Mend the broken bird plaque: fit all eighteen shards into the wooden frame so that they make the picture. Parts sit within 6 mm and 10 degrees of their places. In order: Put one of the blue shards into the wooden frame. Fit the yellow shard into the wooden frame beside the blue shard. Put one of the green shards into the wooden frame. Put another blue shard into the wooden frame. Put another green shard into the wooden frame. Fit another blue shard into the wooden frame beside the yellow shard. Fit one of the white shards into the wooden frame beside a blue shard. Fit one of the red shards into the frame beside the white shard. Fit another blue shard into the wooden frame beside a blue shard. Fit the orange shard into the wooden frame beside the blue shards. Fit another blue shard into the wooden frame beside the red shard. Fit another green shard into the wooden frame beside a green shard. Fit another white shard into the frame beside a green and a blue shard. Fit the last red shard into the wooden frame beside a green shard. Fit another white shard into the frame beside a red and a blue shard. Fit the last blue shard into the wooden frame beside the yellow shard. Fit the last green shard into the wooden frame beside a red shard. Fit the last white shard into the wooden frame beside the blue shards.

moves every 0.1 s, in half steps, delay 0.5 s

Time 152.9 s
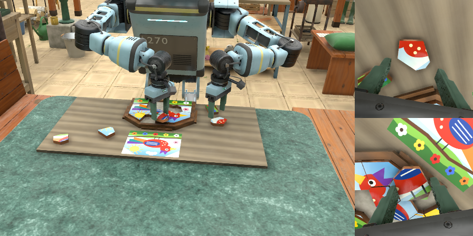C530 R492663536500600499422499438052e421594564 L549664542499600500442499419073e617611578

R505500552500560500500 L500500500
R504500535501544498500
R503500521501526498500
R501500511502512501500
hold
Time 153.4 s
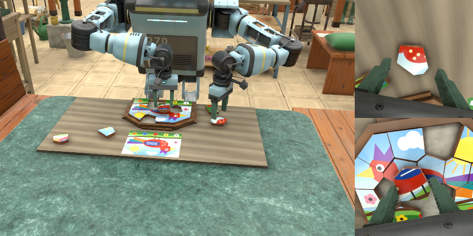C530 R494663556500600498401500511052e419595565 L549664542500600499444499417073e617611578

hold
hold
R498508499500502500500e500496500 L500510500
R500514497 L500520500
R501518498500502500500 L500524500
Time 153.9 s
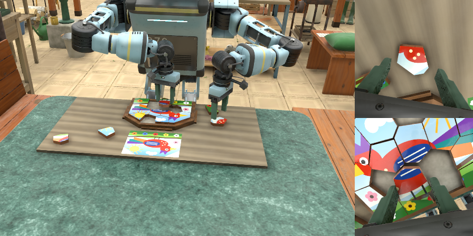C530 R495663563499600499408500539052e419596565 L549664541500600499444499417073e617611578

R502518501 L500524500
R500516500 L500520500
R500516500 L500516500
R500512500 L499510502
R500508500 L499506502
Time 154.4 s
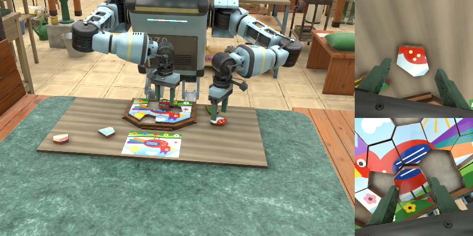C530 R495665563499600499408500540052e420597565 L549667541500600499444499417073e617612579

hold
hold
hold
R500500500500500500512 L500500500500500500460
L500500500500500500460
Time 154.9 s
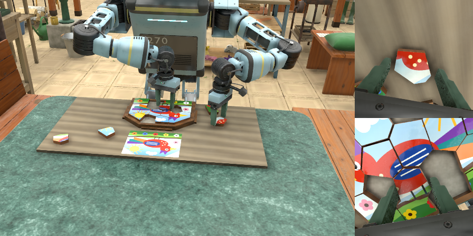C530 R495669563499600499409500541052e420599565 L549671541500600499444499417073e617614579

L500500500500500500460
L500500500500500500490
R500494500 L500492500500500500490
R500484500 L500476500500500500490
R495478496500498500500 L497464500500504500500
R488478490500492500500 L492462503500512500500
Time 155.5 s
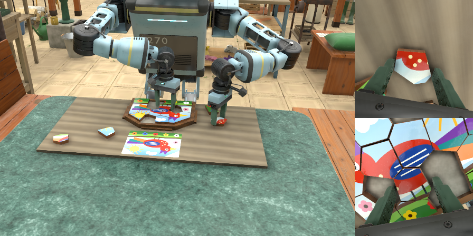C530 R495670563499600499409500541064e420599565 L549671542500600499444499417061e617614579

R476484479500484500500 L481470507500524500500
R461488466500474500500 L467480511500540500500
R444494452500462500500 L453488518500560500500e475492473
R430498437500450500500 L442494521500576500500
R419502428500444500500e442486519 L432498524500584500500
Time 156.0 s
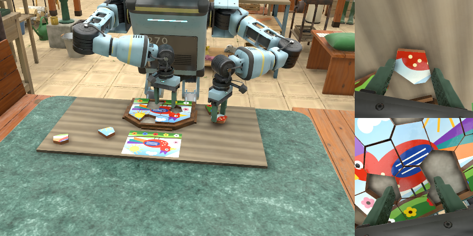C530 R494666562499600499408500539064e418597565 L549666542500600499442499419060e617612578

R418502427500444500500 L431500525500586500500
R418502427500442500500 L434500525500586500500
R419502428502442501500 L434500525500586500500
R418502427500442500500 L431500525500588500500
R418502427500442500500 L432500524500588500500e441494468
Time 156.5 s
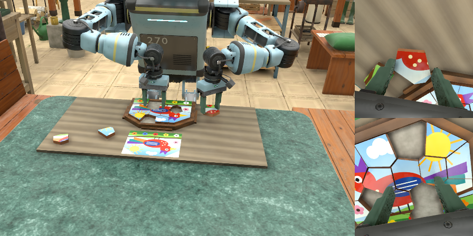C530 R480664550500600499400500506064e405594569 L537662546500600499409499460060e609611571

R424502435499448502500 L439500522500580500500e445492471
R441500446499456502500 L449500519500566500500e454494479
R456500459500466500500 L463500516502548501500
R472500474500478500500 L477498509500530503500
R483502486499490502500 L489500504499516502500
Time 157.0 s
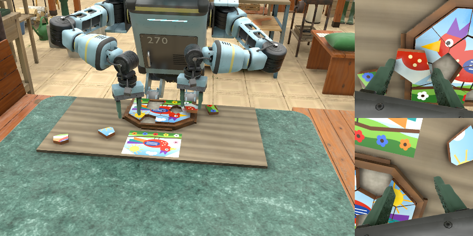C530 R456665530500600500412500453064e394594574 L518662553500600499409500541060e593611562

R494500495499496502500 L496500502
L499500502500502500500
L500500500
hold
hold
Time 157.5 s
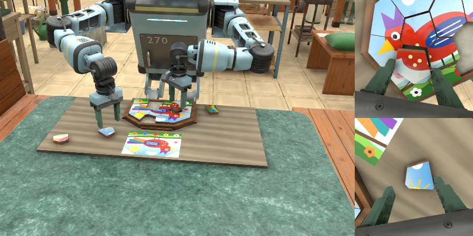C530 R443665519500600500431500428064e392594575 L507662558499600500438500579060e585611559

R501510498 L500506500
R501520498 L500514500500500497500
R500524500 L500516500
R500524500e504506498 L500516500
R500522500e504504498 L502514501
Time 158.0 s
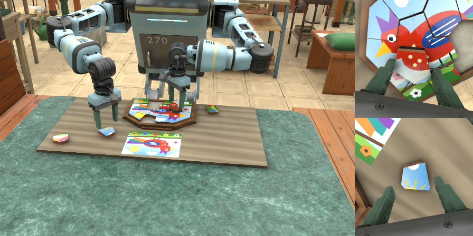C530 R442665519499600500432499427064e392594575 L507662558499600499440500580060e585611559

R500516500 L502512501
R500510500 L500510500
R500506500 L498506499
L500502500
hold
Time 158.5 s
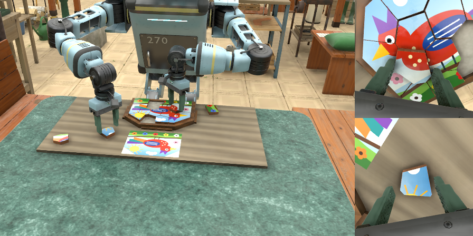C530 R443671519499600500432499427064e394596574 L507666558500600499440501580060e584613559

L500500500
hold
R500500500500500500460 L500500500500500500510
R500500500500500500460 L500500500500500500506
R500500500500500500460
hold
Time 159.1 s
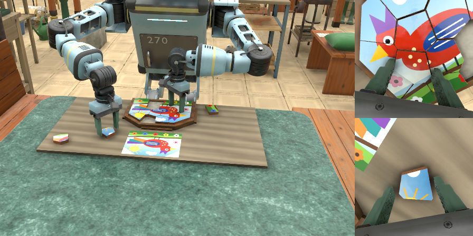C530 R443673519499600500432499427064e394597574 L507668558500600499440501580060e584613559

hold
R500500500500500500460
R500500500500500500490
R500500500500500500490
R500496500500500500490
R500484500 L500492500
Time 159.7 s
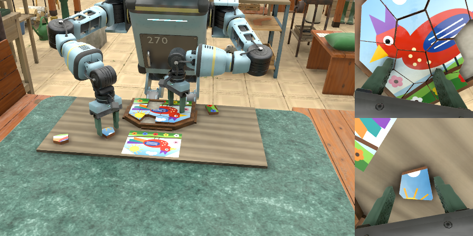C530 R443673519499600500432499427054e394597574 L507668558500600499440501580066e584613559

R502468501 L503484500
R509462505500496500500 L509482502500494500500
R518464510500490500500 L519484506500486500500
R533474520500482500500 L536488510500472500500
R550484530500474500500 L554494514500458500500
R570492542500464500500e526490485 L572498517500446500500
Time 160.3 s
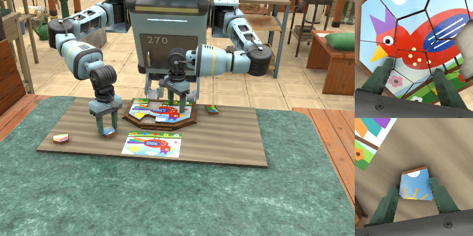C530 R443670519499600500432499427051e393596574 L507667558500600499440501580066e584613559

R585498549500456500500e534494482 L587500522500434500500
R591500554502452501500e544498480 L594502526502430501500e589496556
R589500553502454501500e547500479 L591502523502432501500e587486562
R576500544500460500500e543498484 L578502520501440498500
R559500535501468498500 L561502515501452498500
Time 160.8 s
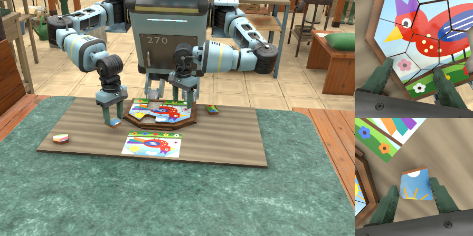C530 R452663524499600500445499417051e396592573 L517663560500600499421501562066e596612564

R539500525501478498500 L541502511500468500500
R524500515501488498500 L525502508500482500500
R510500506 L511500502500492500500
R502500501500498500500
R500500500
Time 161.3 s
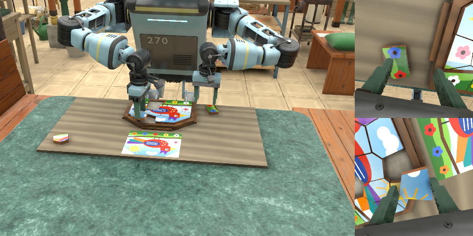C530 R475663537499600499483499401051e408592567 L540664566500600500400500505066e618610579

hold
hold
hold
R498506499 L500510500500500500492
R498512499 L500522500
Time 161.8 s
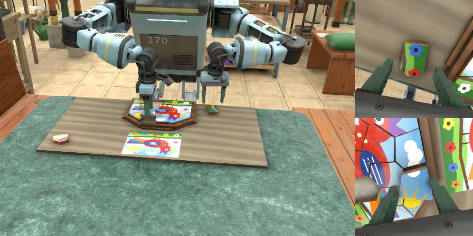C530 R480663539500600500492500400051e410592567 L545664567500600500400500492066e621609582

R500516500 L500528500
R500516500 L500526500
R500514500 L500522500
R500512500 L500518500
R500510500 L500512500
R500508500
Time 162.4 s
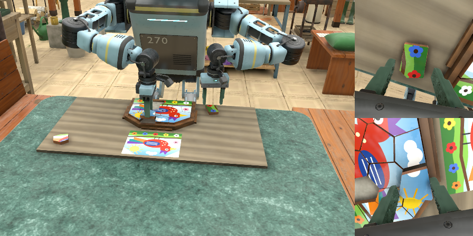C530 R479665539500600500492500400051e410594567 L545667567500600500400500493058e621611582

L500502500
hold
hold
hold
R500500500498500499512 L500500500500500500460
